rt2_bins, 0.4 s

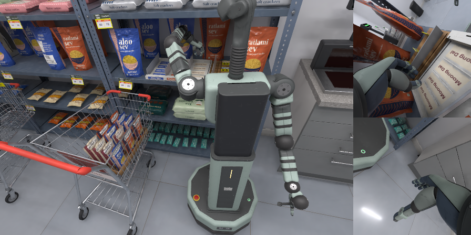R -213 -355 482, -19 -13 -97, 94 -30 -15, 81, tips 13 -10 103, 18 89 104, 3 90 105, -11 90 102. L 609 163 1038, 15 -6 -99, 17 98 -4, 14, tips 13 -26 104, 20 -53 106, 5 -52 106, -8 -34 55. Base. Camera -725 169 1631, 74 11 -67, 8 -99 -8

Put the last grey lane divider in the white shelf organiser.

0 128 128 128 128 128 128 0 128 128 128 128 128 128 128 128 128 128 128 128 109 61 126 137 146 128 212 128 128 128 128 128 128 128 128 128 128 128 128 128 128 128
